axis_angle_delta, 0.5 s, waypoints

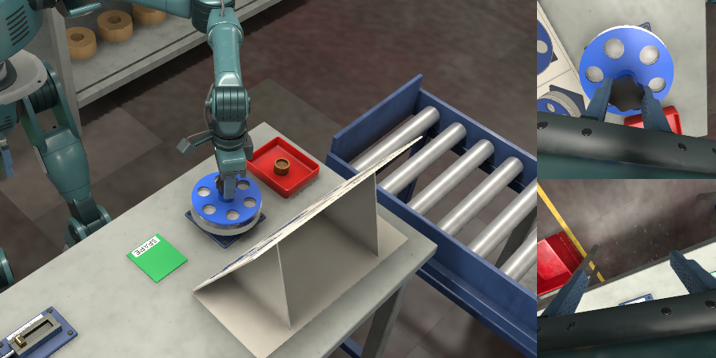R 394 -134 170, 0 0 -100, 0 100 0, 110. L 571 284 102, 0 0 -100, -93 36 0, 38. Base. Camera 1363 -247 1151, -53 43 -73, 56 83 7

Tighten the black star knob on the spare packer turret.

right position: 0.0 0.0 0.0
left position: 0.0 0.1 0.1; rotation: 0.00 0.00 -1.00 60.7; gripper: 2.6
base: 0.0 0.0 0.0
